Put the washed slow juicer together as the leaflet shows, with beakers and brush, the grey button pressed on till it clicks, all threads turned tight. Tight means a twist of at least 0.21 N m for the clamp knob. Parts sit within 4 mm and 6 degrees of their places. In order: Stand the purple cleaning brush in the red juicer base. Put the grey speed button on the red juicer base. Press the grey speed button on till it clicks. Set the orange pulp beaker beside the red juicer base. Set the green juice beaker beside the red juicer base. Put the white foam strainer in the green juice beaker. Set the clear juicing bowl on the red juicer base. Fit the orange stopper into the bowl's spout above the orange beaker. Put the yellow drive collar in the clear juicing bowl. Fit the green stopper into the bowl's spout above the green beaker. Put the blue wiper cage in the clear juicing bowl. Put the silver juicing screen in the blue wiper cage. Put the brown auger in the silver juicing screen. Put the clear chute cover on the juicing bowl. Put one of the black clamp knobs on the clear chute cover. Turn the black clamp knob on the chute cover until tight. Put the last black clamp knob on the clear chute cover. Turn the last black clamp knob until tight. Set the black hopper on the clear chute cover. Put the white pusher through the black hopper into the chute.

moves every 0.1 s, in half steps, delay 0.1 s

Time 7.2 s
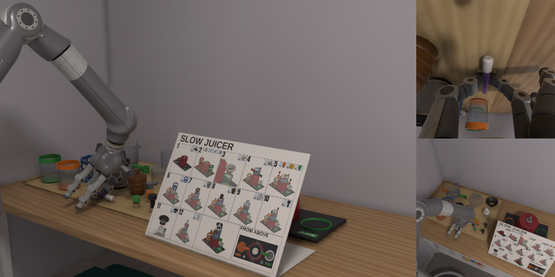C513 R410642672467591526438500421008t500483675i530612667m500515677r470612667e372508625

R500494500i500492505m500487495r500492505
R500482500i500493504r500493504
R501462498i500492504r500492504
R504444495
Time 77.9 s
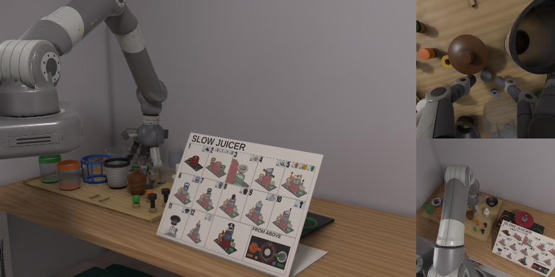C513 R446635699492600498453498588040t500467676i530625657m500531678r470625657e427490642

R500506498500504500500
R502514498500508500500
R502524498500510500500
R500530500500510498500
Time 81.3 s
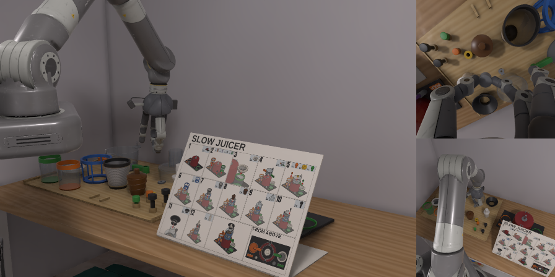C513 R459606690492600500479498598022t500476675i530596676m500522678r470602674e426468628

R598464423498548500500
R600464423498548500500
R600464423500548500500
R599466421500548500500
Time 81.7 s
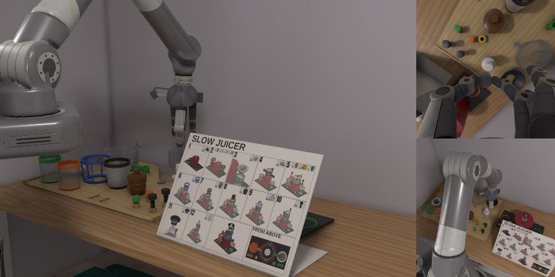C513 R481598673493600502516499599022t500476675i530594676m500522678r470602674e433463619

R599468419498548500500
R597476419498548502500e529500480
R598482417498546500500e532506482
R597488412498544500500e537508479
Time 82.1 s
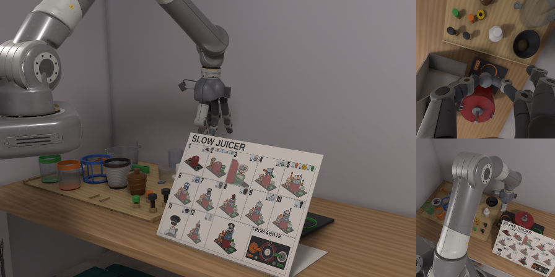C513 R506591653494600504554500584022t500476675i530594676m500522678r470602674e440462613

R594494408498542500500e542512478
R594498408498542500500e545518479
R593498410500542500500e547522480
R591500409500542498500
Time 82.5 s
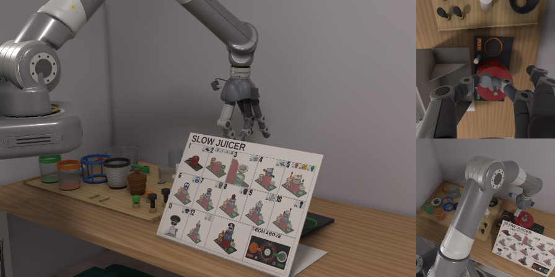C513 R524590635495600505576501565022t500476675i530594676m500522678r470602674e450466609

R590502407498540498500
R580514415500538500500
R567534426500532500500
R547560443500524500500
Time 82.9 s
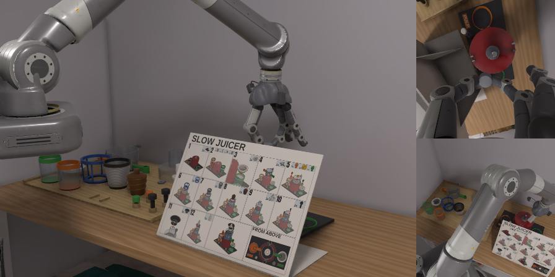C513 R543592616497600506592501539022t500476675i530594676m500522678r470602674e462474604

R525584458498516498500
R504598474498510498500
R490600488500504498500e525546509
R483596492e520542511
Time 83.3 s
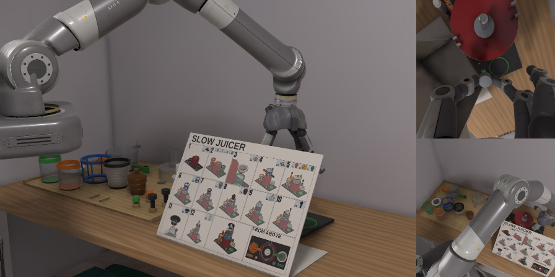C513 R547611608497600506596501528022t500476675i530594676m500522678r470602674e470485603

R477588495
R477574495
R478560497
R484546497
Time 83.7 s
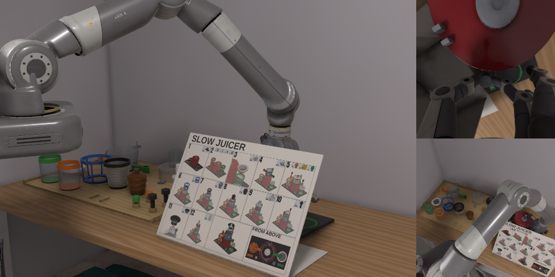C513 R543629606497600506596501528022t500476675i530594676m500522678r470602674e474492604

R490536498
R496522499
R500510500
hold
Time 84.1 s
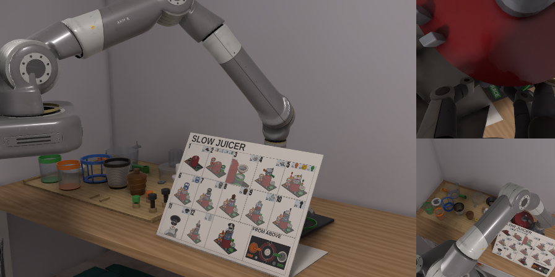C513 R541636606498600506596501528022t500476675i530594676m500522678r470602674e475495604

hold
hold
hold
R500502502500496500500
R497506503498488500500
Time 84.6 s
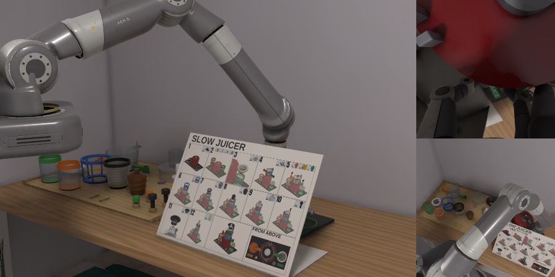C513 R541636606498600506595500530022t500476675i530594676m500522678r470602674e475495604

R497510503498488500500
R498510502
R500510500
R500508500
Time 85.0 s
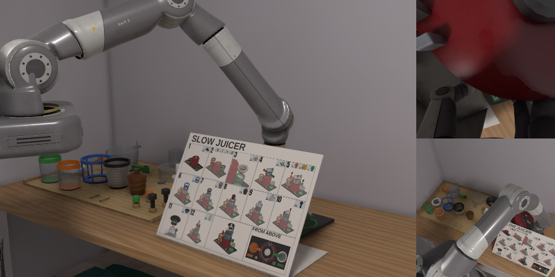C513 R540639607497600505594501535022t500476675i530594676m500522678r470602674e475497604

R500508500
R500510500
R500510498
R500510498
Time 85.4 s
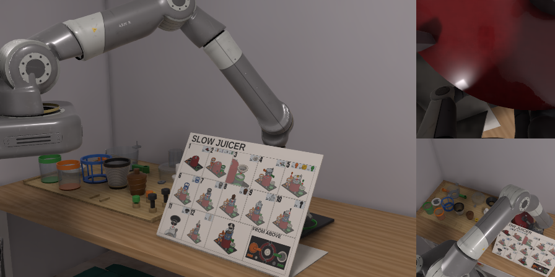C513 R540641606498600505594501535022t500476675i530594676m500522678r470602674e476498604

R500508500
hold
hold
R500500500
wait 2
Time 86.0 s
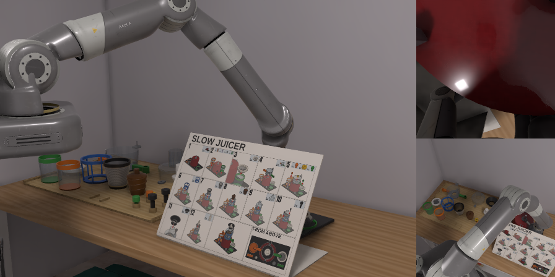C513 R541641606498600505594500535022t500476675i530594676m500522678r470602674e476499604

hold
R500500500
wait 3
Rt500520492m500469486r500504497
Rt500506498m500490497r500502499
Rt500499500m500501500r500501500
Rt500498500m500502500
Rt500497500m500503500
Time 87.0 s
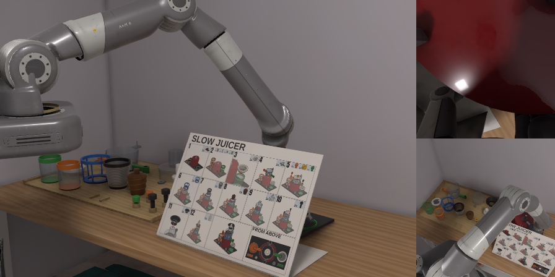C513 R541641606498600505594500535027t500474675i530594676m500524678r470602674e476498604

Rt500496500i500502499m500504500r500502499
Rt500494500i500514493m500506500r500512492
Rt500496500i500517491m500504500
Rt500498500i500521488r500515489
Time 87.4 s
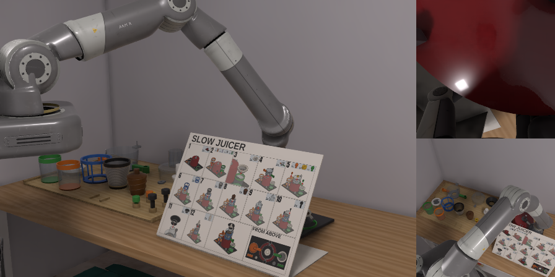C513 R541641606498600505594501535035t500469675i530602673m500528678r470608671e476499604

Ri500515490r500510492
R500498500i500512490
R500492500i500506494r500506494
R498486500i500503497r500507494
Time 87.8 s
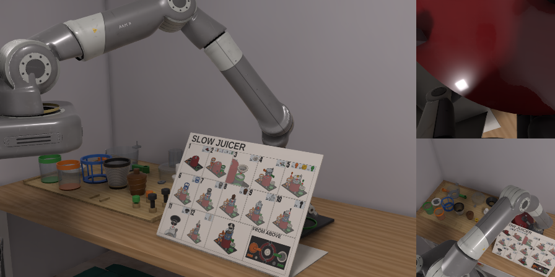C513 R541641606498600505594501535038t500468676i530618663m500529678r470618663e476498604

R498480500
R498478498
R500484498
hold
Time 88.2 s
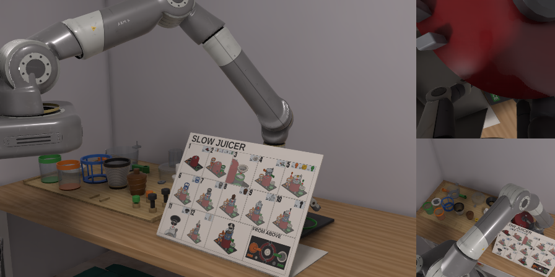C513 R540637606498600505594500535038t500468676i530616664m500529678r470625657e475495604

hold
hold
Rt500504500i500509492m500495500
Rt500511500m500488500
